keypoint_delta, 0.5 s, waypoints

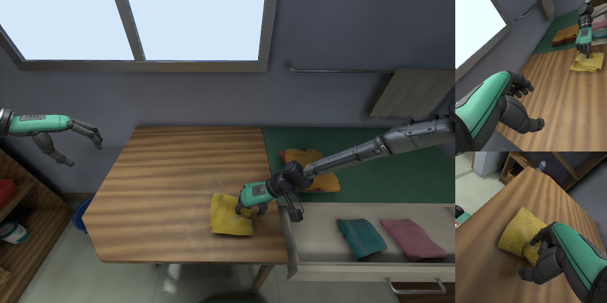R 72 571 289, -4 100 1, -100 -4 4, 32, tips 15 14 124, 15 80 126, 6 44 75, -10 40 66, -21 39 59. L -376 335 336, 26 97 1, -73 20 -65, 60, tips 15 -9 125, 21 -84 125, 4 -84 125, -13 -84 121, -28 -87 109. Base. Head 0 41. Camera 1377, 0 70 71, 100 0 0

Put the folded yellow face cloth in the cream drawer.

R543502493497500500506501500t500500500i500496500m500500499r500500500l500500500 L499500500505499505499500497t499498500i500501500m500500500r500501500l500501500 B500500500 E496502
